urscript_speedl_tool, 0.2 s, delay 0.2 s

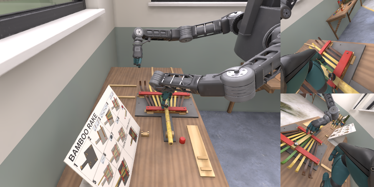R -6 470 1091, 0 100 0, -4 0 -100, 25, tips 16 19 106, 16 75 108, 6 43 74, -10 40 66. L 154 582 817, 0 100 1, -53 1 -85, 53, tips 15 0 124, 15 -93 125, 7 -44 74, -10 -40 66. Base. Camera 650, 0 54 84, 100 0 0

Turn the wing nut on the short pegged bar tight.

speedl(in_tool([0.000, 0.000, 0.000, 0.00, 0.00, 0.00]), a=5) # right
rq_move(189) # right
set_thumb([0.000, 0.000, 0.000]) # right
set_index([0.000, 0.000, 0.000]) # right
set_middle([0.000, 0.000, 0.000]) # right
set_ring([0.000, 0.000, 0.000]) # right
speedl(in_tool([0.026, 0.030, -0.028, 0.18, -0.08, -1.22]), a=5) # left
rq_move(114) # left
set_thumb([0.000, 0.000, 0.000]) # left
set_index([0.000, 0.000, 0.000]) # left
set_middle([0.000, 0.000, 0.000]) # left
set_ring([0.000, 0.000, 0.000]) # left
set_base([0.000, 0.000, 0.00])
